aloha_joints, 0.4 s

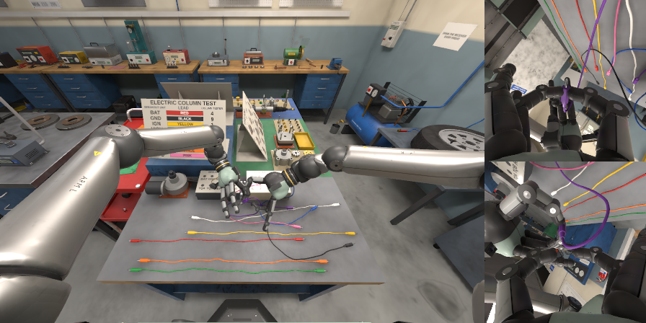R joints 94 50 -114 113 -24 30 -68, 448 -24 197, -18 82 -55, -70 -49 -51, 22, tips 0 -21 129, 23 103 129, 0 19 130, -23 103 129. L joints 90 12 -116 64 -68 71 -56, 458 -6 160, -71 -50 -50, 70 -50 -51, 4, tips 0 12 128, 23 -79 144, 0 -10 130, -23 -79 144. Torso joints 858. Base. Head 0 44. Camera 139 -3 688, 72 0 -70, 0 -100 0
[1.572, 0.204, -2.027, 1.113, -1.183, 1.244, -0.984, 0.03, 0.000, 0.012, 0.128, 0.023, -0.079, 0.144, 0.000, -0.010, 0.130, -0.023, -0.079, 0.144, 1.649, 0.879, -1.987, 1.973, -0.411, 0.516, -1.183, 0.17, 0.000, -0.021, 0.129, 0.023, 0.103, 0.129, 0.000, 0.019, 0.130, -0.023, 0.103, 0.129, 0.858, 0.000, 0.000, 0.000, -0.001, 0.768]

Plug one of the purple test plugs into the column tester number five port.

[1.573, 0.204, -2.027, 1.114, -1.181, 1.244, -0.985, 0.00, 0.000, -0.003, 0.118, 0.023, -0.079, 0.144, 0.000, 0.016, 0.111, -0.023, -0.079, 0.144, 1.596, 0.824, -1.991, 1.906, -0.385, 0.506, -1.210, 0.17, 0.000, -0.021, 0.129, 0.023, 0.103, 0.129, 0.000, 0.020, 0.131, -0.023, 0.103, 0.129, 0.858, 0.000, 0.000, 0.000, -0.003, 0.769]
